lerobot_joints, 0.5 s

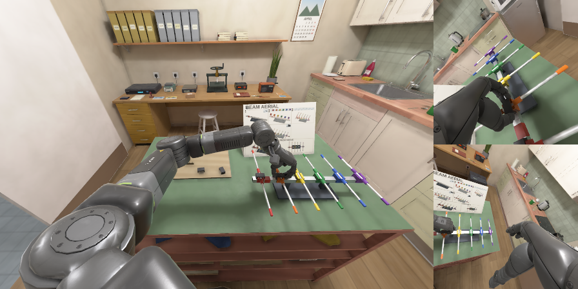R joints 130 28 -72 81 -92 109 -127, 443 -130 520, 0 0 -100, 100 0 0, 96, tips 15 -12 123, 21 106 124, 4 106 125, -13 107 122, -28 104 102. L joints 71 37 -67 91 75 -63 -4, 537 99 97, 1 0 -100, -60 80 -1, 29, tips 14 -25 124, 24 -69 125, 6 -69 125, -10 -43 56, -22 -42 51. Torso joints 312. Base. Head 38 36. Camera 72 54 557, 62 50 -61, 62 -79 -2
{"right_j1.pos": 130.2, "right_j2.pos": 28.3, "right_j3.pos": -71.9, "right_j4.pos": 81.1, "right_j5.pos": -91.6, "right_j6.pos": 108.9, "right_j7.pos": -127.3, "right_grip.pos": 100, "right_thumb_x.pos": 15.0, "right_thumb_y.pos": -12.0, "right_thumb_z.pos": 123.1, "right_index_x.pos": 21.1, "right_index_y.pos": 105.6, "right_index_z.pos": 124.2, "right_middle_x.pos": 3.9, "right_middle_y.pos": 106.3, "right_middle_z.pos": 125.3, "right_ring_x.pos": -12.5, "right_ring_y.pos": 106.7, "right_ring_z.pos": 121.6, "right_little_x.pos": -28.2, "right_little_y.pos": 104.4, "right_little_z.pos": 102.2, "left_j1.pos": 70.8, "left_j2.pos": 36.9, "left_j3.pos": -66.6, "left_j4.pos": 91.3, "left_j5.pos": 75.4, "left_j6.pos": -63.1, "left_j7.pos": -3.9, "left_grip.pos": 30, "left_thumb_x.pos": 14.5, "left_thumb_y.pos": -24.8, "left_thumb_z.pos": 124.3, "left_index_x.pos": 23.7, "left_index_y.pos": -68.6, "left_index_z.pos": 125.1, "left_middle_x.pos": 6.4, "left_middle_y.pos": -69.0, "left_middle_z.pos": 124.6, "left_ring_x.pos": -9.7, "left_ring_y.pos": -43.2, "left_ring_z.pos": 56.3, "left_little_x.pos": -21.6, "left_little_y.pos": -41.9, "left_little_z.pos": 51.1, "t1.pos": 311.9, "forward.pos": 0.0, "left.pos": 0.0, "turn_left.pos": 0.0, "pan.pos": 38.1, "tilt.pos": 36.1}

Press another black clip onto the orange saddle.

{"right_j1.pos": 130.3, "right_j2.pos": 28.3, "right_j3.pos": -71.8, "right_j4.pos": 81.1, "right_j5.pos": -91.6, "right_j6.pos": 109.0, "right_j7.pos": -127.3, "right_grip.pos": 100, "right_thumb_x.pos": 14.9, "right_thumb_y.pos": -12.0, "right_thumb_z.pos": 123.1, "right_index_x.pos": 21.1, "right_index_y.pos": 105.6, "right_index_z.pos": 124.2, "right_middle_x.pos": 3.9, "right_middle_y.pos": 106.3, "right_middle_z.pos": 125.3, "right_ring_x.pos": -12.6, "right_ring_y.pos": 106.7, "right_ring_z.pos": 121.6, "right_little_x.pos": -28.2, "right_little_y.pos": 104.3, "right_little_z.pos": 102.2, "left_j1.pos": 71.0, "left_j2.pos": 36.8, "left_j3.pos": -66.6, "left_j4.pos": 91.4, "left_j5.pos": 75.6, "left_j6.pos": -63.8, "left_j7.pos": -3.7, "left_grip.pos": 38, "left_thumb_x.pos": 14.4, "left_thumb_y.pos": -21.1, "left_thumb_z.pos": 124.5, "left_index_x.pos": 23.8, "left_index_y.pos": -72.8, "left_index_z.pos": 125.2, "left_middle_x.pos": 6.4, "left_middle_y.pos": -73.2, "left_middle_z.pos": 124.8, "left_ring_x.pos": -9.8, "left_ring_y.pos": -43.4, "left_ring_z.pos": 56.3, "left_little_x.pos": -21.2, "left_little_y.pos": -41.9, "left_little_z.pos": 51.1, "t1.pos": 311.7, "forward.pos": 0.1, "left.pos": -0.1, "turn_left.pos": 0.0, "pan.pos": 38.1, "tilt.pos": 36.0}
